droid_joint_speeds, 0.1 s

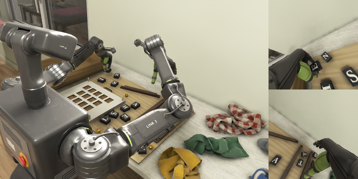R joints 92 13 -61 75 -128 97 -129, 602 -40 217, 0 0 -100, 100 0 0, 96, tips 15 -12 123, 21 106 124, 4 106 125, -13 107 122, -28 104 102. L joints 69 33 -30 53 32 -78 17, 679 416 73, -2 1 -100, -95 -31 2, 16, tips 15 -24 124, 15 -67 125, 6 -43 65, -9 -40 58, -21 -39 53. Torso joints 299. Base. Camera -211 -552 724, 66 54 -52, 66 -75 5

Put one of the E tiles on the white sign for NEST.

[0.00, 0.00, 0.00, 0.00, 0.00, 0.00, 0.00, 0.00, 0.000, 0.000, 0.000, 0.000, 0.000, 0.000, 0.000, 0.000, 0.000, 0.000, 0.000, 0.000, 0.000, 0.000, 0.000, -0.36, 0.30, 0.17, 0.71, 0.49, -0.24, -0.48, 0.99, 0.000, 0.000, 0.000, 0.000, 0.000, 0.000, 0.000, 0.000, 0.000, -0.004, -0.008, -0.009, 0.000, 0.000, 0.000, 0.000, 0.000, 0.000, 0.00]
